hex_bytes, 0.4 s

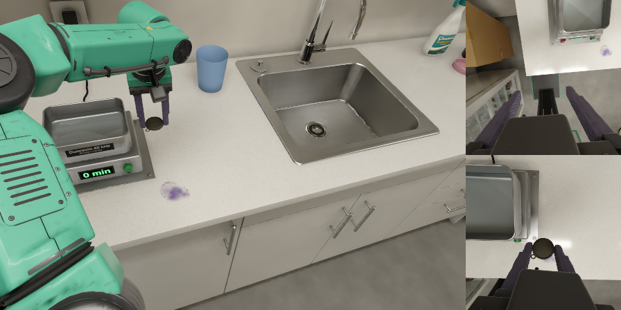R -121 513 528, -1 100 7, 96 -1 28, 38. L -379 300 300, 0 100 0, 94 0 34, 80. Camera 674, 8 75 65, 99 -11 0

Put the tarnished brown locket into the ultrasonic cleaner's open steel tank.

A323FD84580E801751A3B8007FC800800800800000
